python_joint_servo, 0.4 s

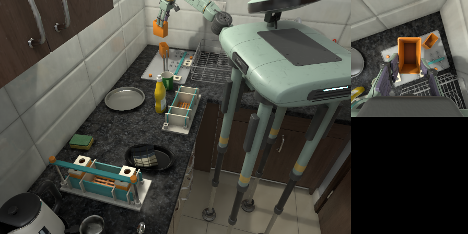R joints -1 118 -86 40 105 -95 3, 853 305 323, 24 21 -95, 68 -73 1, 51. Torso joints 612. Base. Camera -719 579 907, 74 -17 -65, -22 -98 0
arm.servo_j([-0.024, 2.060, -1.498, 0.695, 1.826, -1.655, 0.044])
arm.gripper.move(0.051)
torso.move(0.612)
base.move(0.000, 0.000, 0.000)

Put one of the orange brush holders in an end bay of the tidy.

arm.servo_j([0.276, 2.007, -1.245, 1.306, 1.854, -1.723, 0.349])
arm.gripper.move(0.047)
